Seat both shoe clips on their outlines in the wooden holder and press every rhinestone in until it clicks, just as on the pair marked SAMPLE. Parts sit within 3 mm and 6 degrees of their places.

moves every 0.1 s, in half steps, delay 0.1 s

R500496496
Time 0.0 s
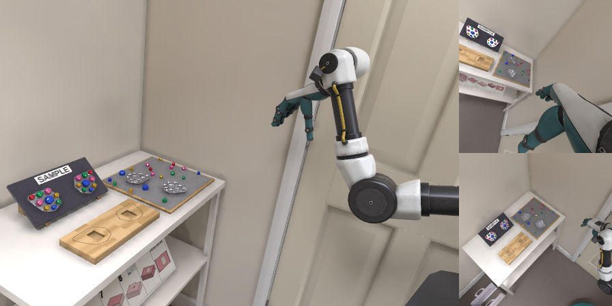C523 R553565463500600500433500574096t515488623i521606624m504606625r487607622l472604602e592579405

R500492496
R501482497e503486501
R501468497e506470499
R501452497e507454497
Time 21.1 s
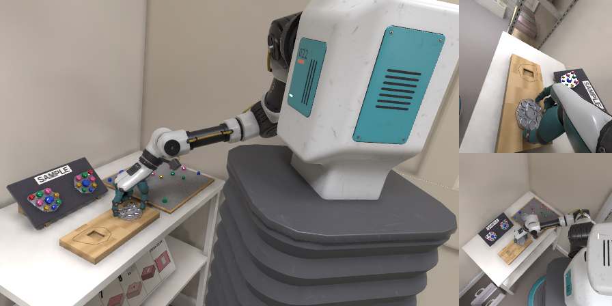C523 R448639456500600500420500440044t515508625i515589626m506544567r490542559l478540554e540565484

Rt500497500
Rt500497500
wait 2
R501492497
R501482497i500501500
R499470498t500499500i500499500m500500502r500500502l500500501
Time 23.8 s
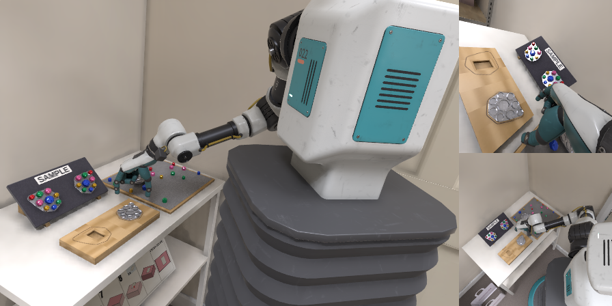C523 R445633472500600499400500503051t515502625i515592626m506544574r490540566l478539560e545560487

R490498564503578501500
R490498564502580499500
R490498564502580499500
R490498564502580499500
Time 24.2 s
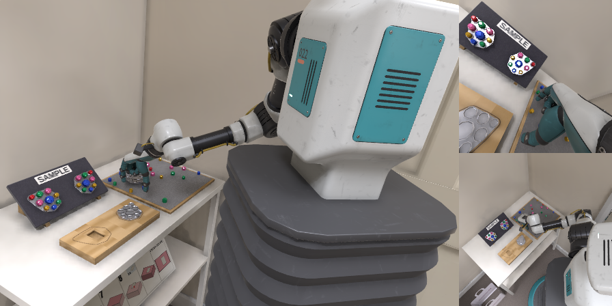C523 R443633486500600499416500554051t515502625i515592626m506544574r490540566l478539560e542565483

R490498564502578499500
R490496564502578499500
R492496559502572499500
R493498552500566500500
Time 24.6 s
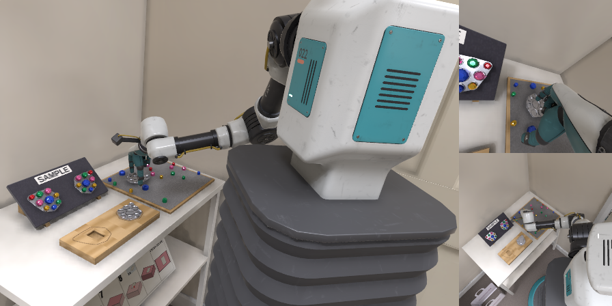C523 R441633499500600500455500590051t515502625i515592626m506544574r490540566l478539560e533570478

R494498540499552498500
R496498530501538497500
R498502519502524499500
R500508509502514499500
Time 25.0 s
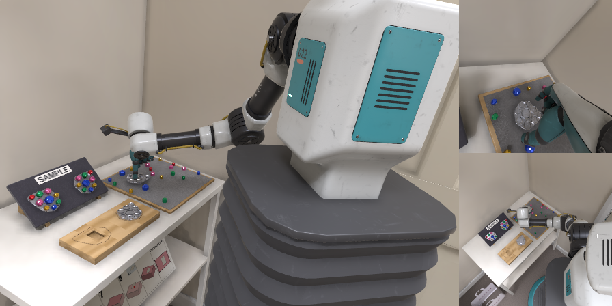C523 R440634508500600499491501600051t515502625i515592626m506544574r490540566l478539560e523572474

R501506502500506500500
hold
R499496498
hold
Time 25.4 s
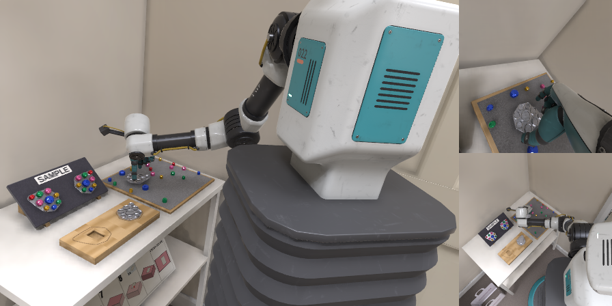C523 R440635510500600500498500600051t515502625i515592626m506544574r490540566l478539560e520572472

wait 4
R501510497
R502522495502502499500
R502526495
R500522496
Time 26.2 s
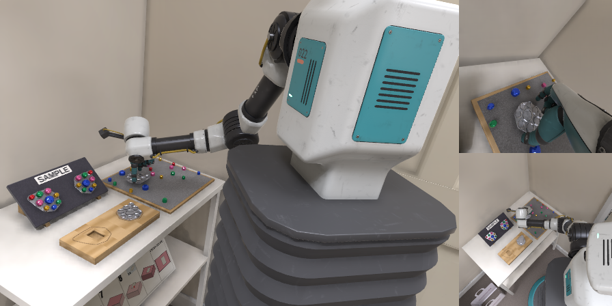C523 R440638509500600500498500600051t515502625i515592626m506544574r490540566l478539560e520573471

R501514497
R501506497
hold
hold
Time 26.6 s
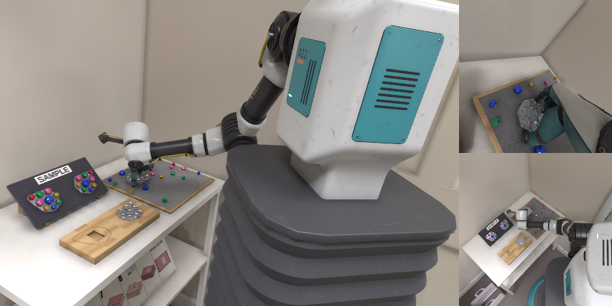C523 R440641509500600500498500600051t515502625i515592626m506544574r490540566l478539560e519575468

R499498498
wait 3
Rt501503500i500496500
hold
Ri500496500
Rt500503500i500496500
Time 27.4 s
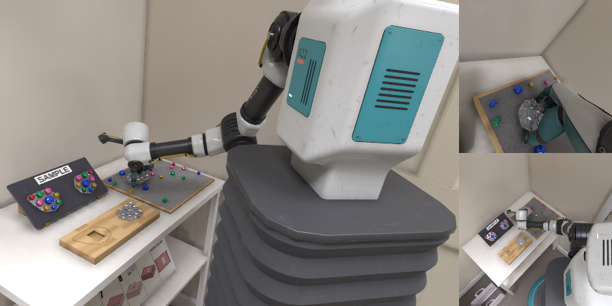C523 R440641509500600500498500600047t515504625i515588626m506544574r490540566l478539560e518575468

Rt500503500i500496500
Rt500503500i500496500
Rt500503500i500496500
Rt500503500i500496500
Rt500503500i500496500
R501496497t500499500i500499500
R501488497t500504500i500495500m500500499r500500499l501500499
R501480497500498500500t500505500i501495500m500500497r500500497l501500497
R501470493500494500500t500506500
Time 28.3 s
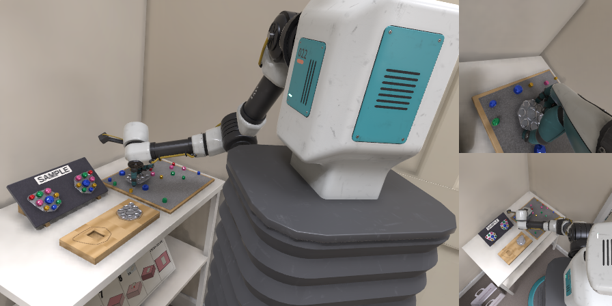C523 R440641509500600500498500600042t515507625i515583626m506544574r490540566l479539559e519575468

R500468485500486500500t500506500i500495500m500500497r500500497l500500497
R499466474500474500500m500500497r500500497l500500498
R496468462500460500500m500500497l500501498
R495476450500446500500i501494500m500500497r500501498
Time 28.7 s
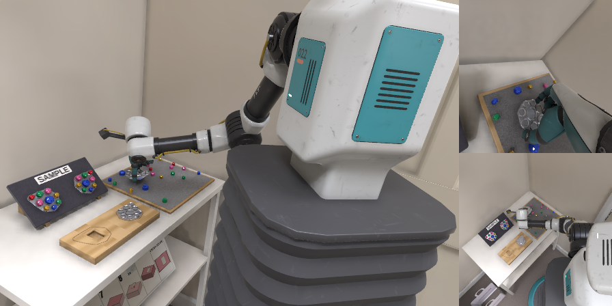C523 R440636507500600500492500600041t515508625i515583626m506544570r490540562l479539556e523573472

R494486439500436500500
R494494434498430501500
R494496430498428501500r499501499l500501499
R494496430500426500500
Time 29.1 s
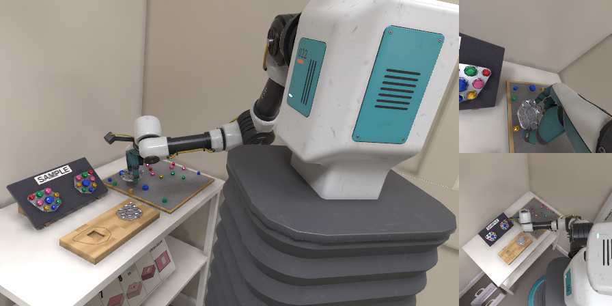C523 R439633496500600500450500587041t515508625i515583626m506544567r491541560l479540554e532572475

R494498430500426500500
R493498431498426501500
R492498429498426501500
R492498429498426501500
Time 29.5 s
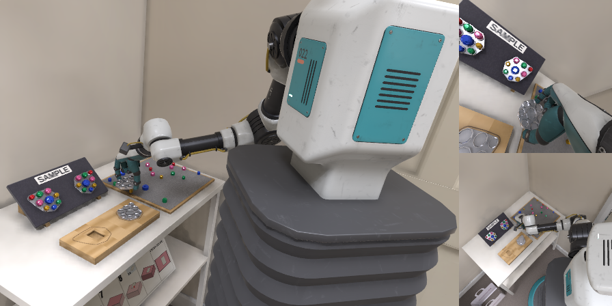C523 R438633482500600501414500551041t515508625i515583626m506544567r490542559l478541554e538570478

R493498431500426500500
R493496431500426500500
R492496429497424499500
R492496429497426499500
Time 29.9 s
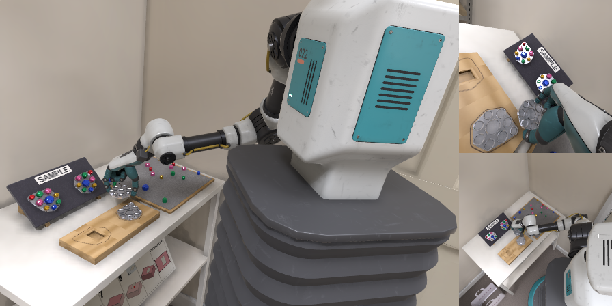C523 R437633468500600501400500502041t515508625i515583626m506544567r490542559l478541554e539569479

R492496429497426499500t502506500
R492498429498426501500
R493498431500426500500
R493498431499426498500
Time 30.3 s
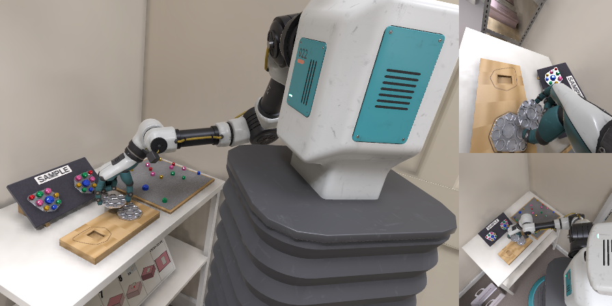C523 R435633455500600501412500453041t516508625i515583626m506544567r490542559l478541554e534570478

R492496429499424498500
R493496426497424499500
R494496428497426499500
R494496434499432498500t499505500
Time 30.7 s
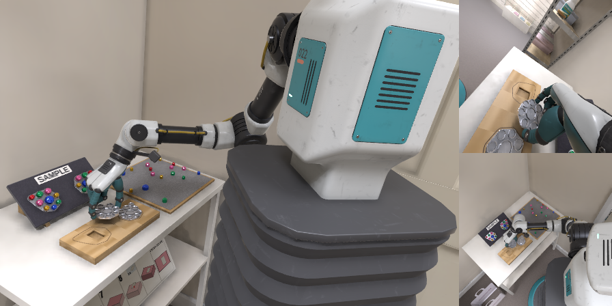C523 R434633441499600501447500415041t516508625i515583626m506544567r490542559l478541554e524575470

R493496442499438498500
R496496453499450498500
R497498464499464498500
R498504477500476500500
